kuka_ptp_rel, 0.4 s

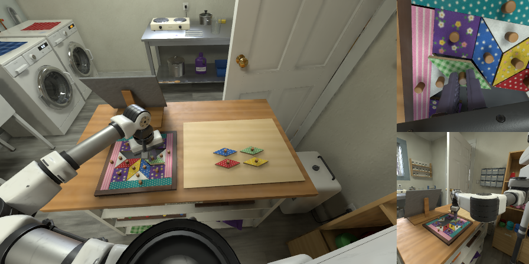R joints -66 88 94 118 94 87 117, 665 53 865, 0 0 -100, -20 98 0, 11. Torso joints 645. Base. Camera 246 -22 1435, 65 -19 -74, -28 -96 0

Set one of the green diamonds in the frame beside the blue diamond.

PTP_REL {A1 -1.11, A2 0.42, A3 1.04, A4 3.44, A5 4.87, A6 -1.94, A7 -1.91}
GRIP(0.4)
